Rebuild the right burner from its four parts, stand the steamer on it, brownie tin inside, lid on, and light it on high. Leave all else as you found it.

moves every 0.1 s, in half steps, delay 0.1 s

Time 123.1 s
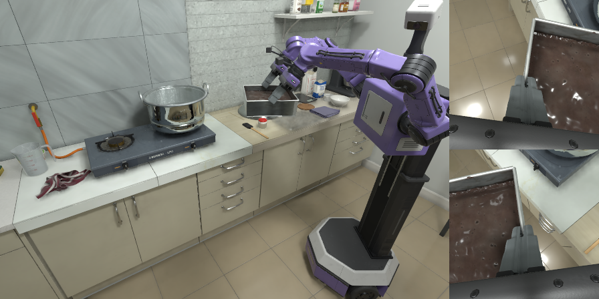C532 R542597543442581499500501600003e630564603 L542596490441581500499499600003e630554430

B566500499
B568500499
B568500500
R503496500 B564500500
L504496499 B559500500
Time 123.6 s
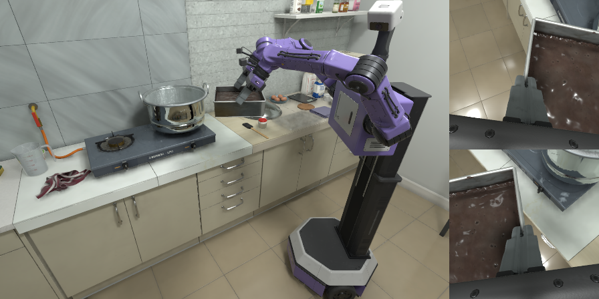C532 R507597544442581500500501600003e595564603 L507597490442581500500499600003e596554431

B551500500
B541500500
B528500500
B516500500
B508500501
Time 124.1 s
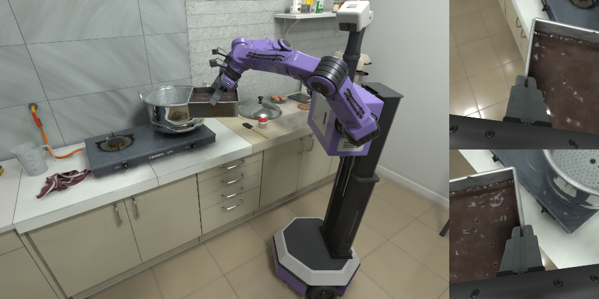C532 R485598544442582500500500600003e577564603 L485597491442581500500499600003e577554431

B511500501
B522500501
B536500500
B548500500
B557500500
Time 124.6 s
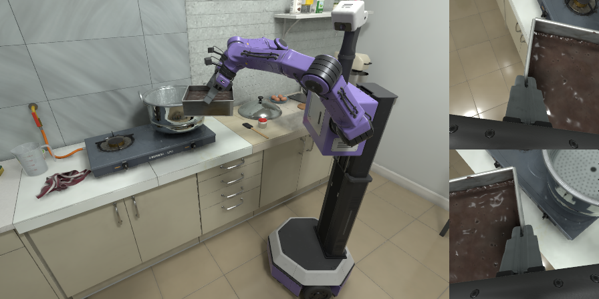C532 R476596544441581500500500600003e563564603 L476596490441581500499499600003e564554431

L496500498497500500500 B563500499
L504494499 B566500499
B568500499
B567500500
B563500500
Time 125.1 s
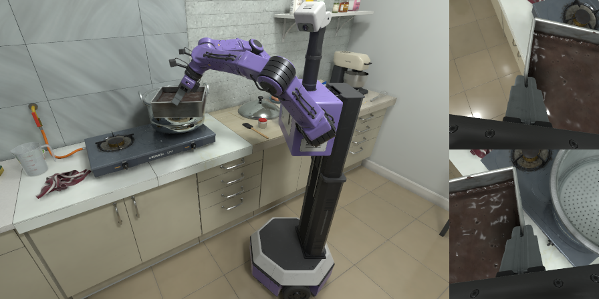C532 R441597544442581500500501600003e529564603 L441596491441581500500500600003e530554431

B556500500
B547500500
B536500500
B523500500
B511500499
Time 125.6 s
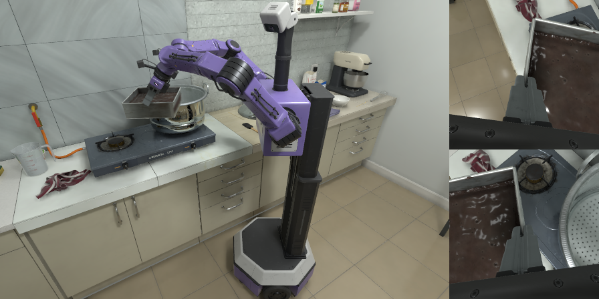C532 R415598545442582500500501600003e507564604 L415597491442581500500500600003e507554432

B502500494
B499500481
R508492503 B499500465
R504496507 L504496505 B500500450
L499498508 B500500439
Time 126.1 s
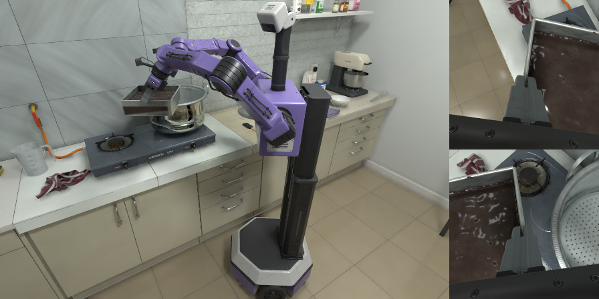C532 R418596555442581504507500600003e515564609 L415596501441581504506499600003e500554438

R502498509 L501498507 B500500430
B500500425
B500500424
B500500427
R506496498503500500500 B500500433
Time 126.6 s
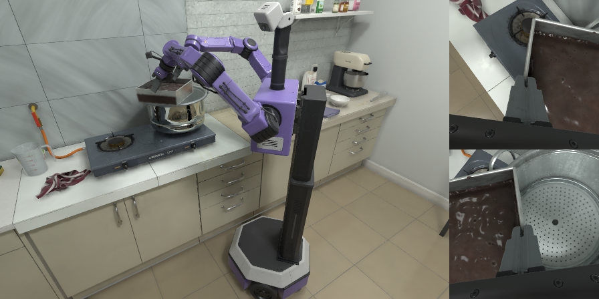C532 R435597593445581518532501595003e543564620 L418597542445581519532500595003e484554459

R503496497 B500500443
B500500455
R502494496 B500500470
R502494493 L501496492 B500500485
R499494490 L499496490
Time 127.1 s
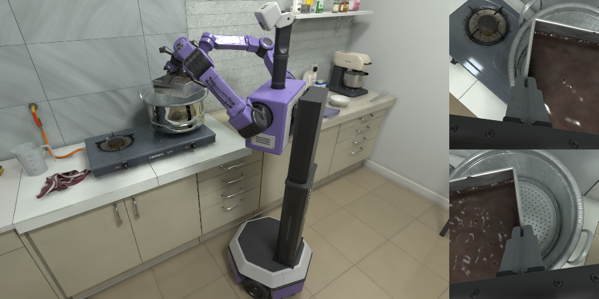C532 R451597615449581527548501588003e559564623 L425597568448581528547500588003e478554472

R499496493
hold
hold
hold
hold
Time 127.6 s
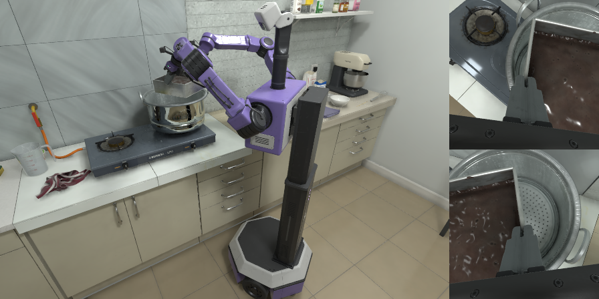C532 R451597614449581528548500588003e559564623 L425597567449581528547500588003e478554471

hold
hold
R484502522 L483502523
R466508549 L464508550
R450514570503500500500 L450514570
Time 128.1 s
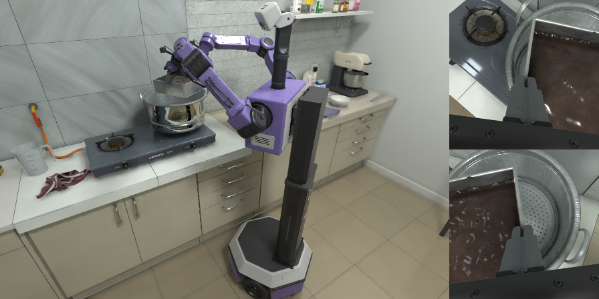C532 R449597616449581528548500588003e557565623 L424597569449581528547499588003e477556476

R445516574 L445518574
R447514570 L446516571500502503500
R452510561504502502500 L450512562
R470502539 L469504540
R486498517 L486498517
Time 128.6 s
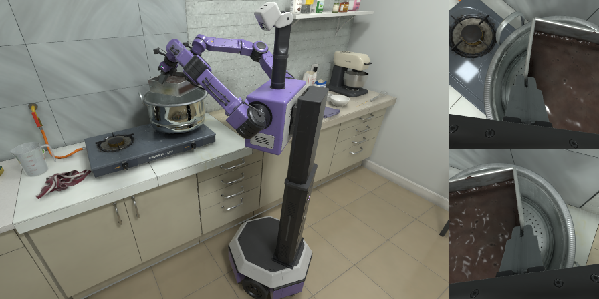C532 R437602633449581528548500588003e548571621 L411602586449581528548499588003e475567495

L500494503
hold
hold
hold
hold
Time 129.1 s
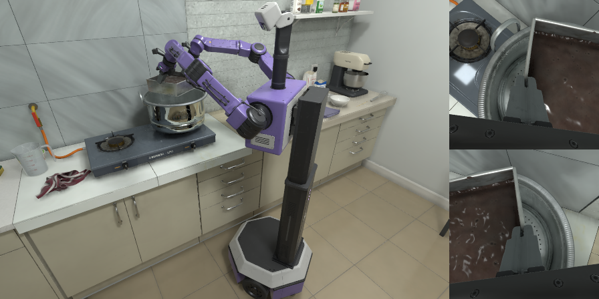C532 R436602634449581529548500587003e547571621 L410602587449581529548499588003e475567496

R503494497 L506496498
R505492496 L507494496
hold
hold
hold
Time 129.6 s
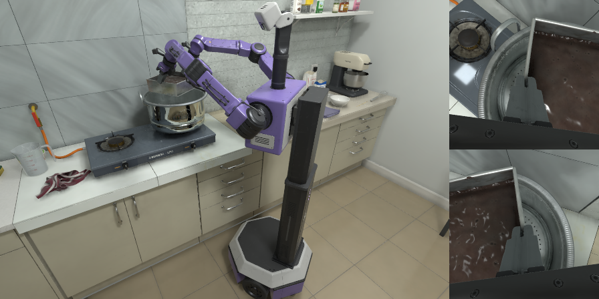C532 R436601634449581529548500588003e547571621 L410602587448581528548499588003e475567496

hold
R506528500 L505528503
R507558502 L507560505
R505586503 L507588505
R503592503 L505592503
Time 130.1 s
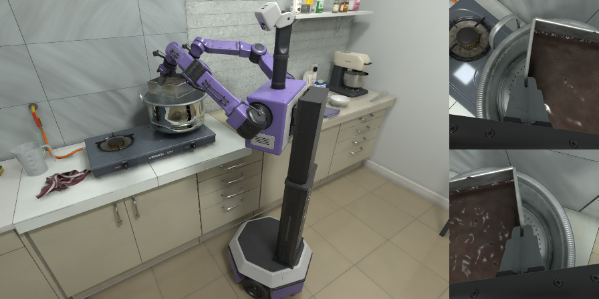C532 R437608634449581529549500587003e549574624 L411608587448581529548500588003e473569495

R503598500 L506598500
R505596496 L504596499
R505588496 L506590498
R503578495 L506580498
R502562496 L504564499
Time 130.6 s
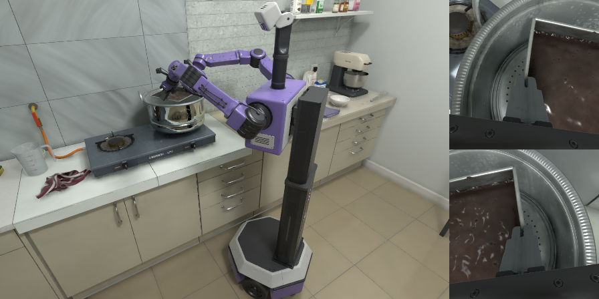C532 R437630635449581529548500587003e548581628 L411630588448581528548500588003e469575494

R505550496 L504550499
R503532497 L504532499e498508504
R505520496 L506522498e500504503
R503512497 L506514498e501502502
R502508496 L504510499e503502500
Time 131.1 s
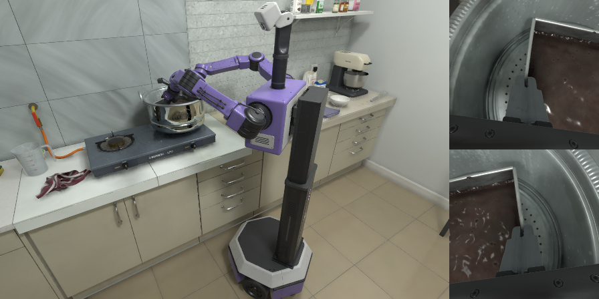C532 R437641635449581528548500588003e548585629 L411641588449581528548500588003e468578495

R502504496 L502506499e501502502
hold
L502504499
hold
hold
R502496499 L502498499
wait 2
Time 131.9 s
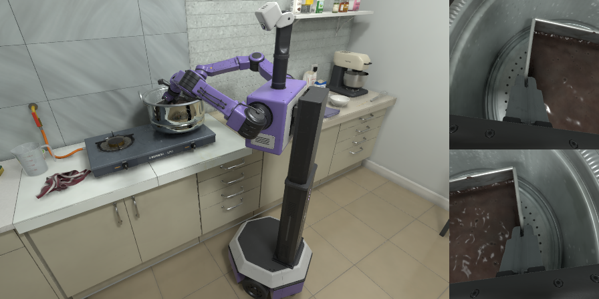C532 R437642635449581529548500587003e548585630 L411641588448581528548500588003e468578495

hold
L502496499
hold
hold
hold
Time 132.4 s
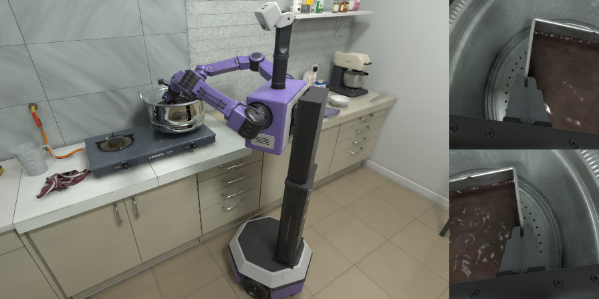C532 R437642635449581528548500587003e548585630 L411641588448581528548500588003e468578495

R502498499500500500517 L502498499500500500517
hold
hold
hold
R500496500 L500496500
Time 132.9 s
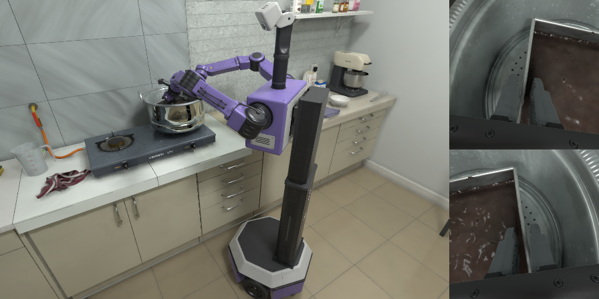C532 R437641635448581528548500587020e548585630 L411641588448581529548500588020e468578495

R500474500 L500476500
R499444498 L500448500501500502500
R499412498 L500416500
R500392497 L502394499
R500382500 L502382499
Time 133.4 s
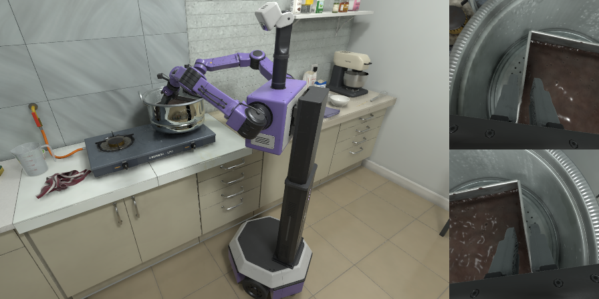C532 R437628635448581528548500587020e549580628 L411628588448580529548499588020e470573494

R500390500 L502390499
R500426500 L500428500
R500466500 L500466500
hold
hold
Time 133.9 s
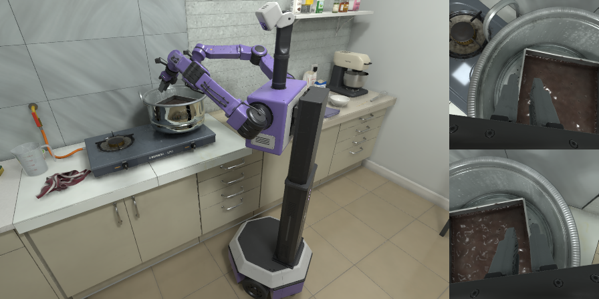C532 R437613635448581528548500588020e549575625 L411613588448580529548499588020e472570494

hold
hold
hold
L500500500
R500502500 L497500500
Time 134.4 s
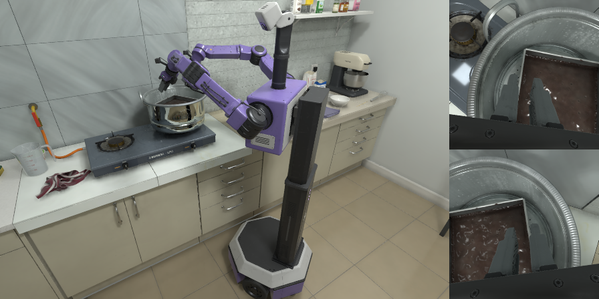C532 R437613635448581528548500587020e549575625 L411613588448580529548499588020e472570494

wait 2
L500500500
hold
R500500500500500500540
R524494516501504502540 L516500476501502502500
R563484538503508503540 L541498440504506505500
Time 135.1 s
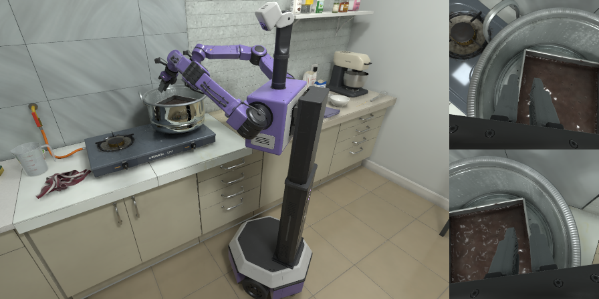C532 R437613635449581528548500587037e550575625 L411613588448580529548499588020e472569493

R598472558504514505518 L563496408507508508500
R615466562504514505500 L577494393507510508500
R618470562504516502500 L578500389507510508500e515458362
R613480566504516502500 L573510392507512508500e519472367
R612494570504518502500 L562534398507512508500
